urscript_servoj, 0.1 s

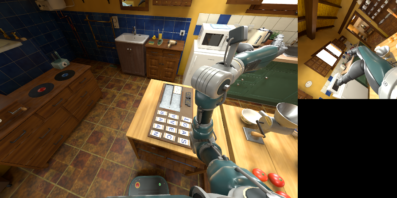R joints 36 14 -6 138 -58 -89 101, 468 -340 574, 91 -39 12, -40 -90 13, 96, tips 15 -12 123, 21 106 124, 4 106 125, -13 107 122, -28 104 102. Torso joints 834. Base. Head -1 49. Camera 132 -6 692, 65 -1 -76, -2 -100 0
servoj([0.6276, 0.2471, -0.1056, 2.4096, -1.0051, -1.5500, 1.7709])
rq_move(0)
set_thumb([0.015, -0.012, 0.123])
set_index([0.021, 0.106, 0.124])
set_middle([0.004, 0.106, 0.125])
set_ring([-0.013, 0.107, 0.122])
set_little([-0.028, 0.104, 0.102])
set_torso([0.834])
set_base([0.000, 0.000, 0.0000])
set_head([-0.0233, 0.8594])

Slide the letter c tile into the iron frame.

servoj([0.6278, 0.2474, -0.1042, 2.4109, -1.0031, -1.5506, 1.7692])
set_base([0.004, -0.006, 0.0366])
